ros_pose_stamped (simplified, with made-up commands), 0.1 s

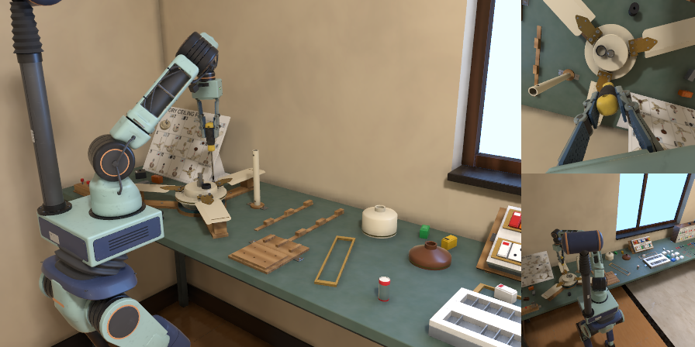R 531 173 262, 0 -3 -100, -51 86 -2, 31. Base. Camera -651 -1167 689, 69 65 -31, 67 -74 -3
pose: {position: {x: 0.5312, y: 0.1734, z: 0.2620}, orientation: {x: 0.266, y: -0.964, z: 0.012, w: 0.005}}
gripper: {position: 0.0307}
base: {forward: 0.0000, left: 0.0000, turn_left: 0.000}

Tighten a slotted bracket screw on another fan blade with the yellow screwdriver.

pose: {position: {x: 0.5312, y: 0.1740, z: 0.2582}, orientation: {x: 0.281, y: -0.960, z: 0.012, w: 0.005}}
gripper: {position: 0.0218}
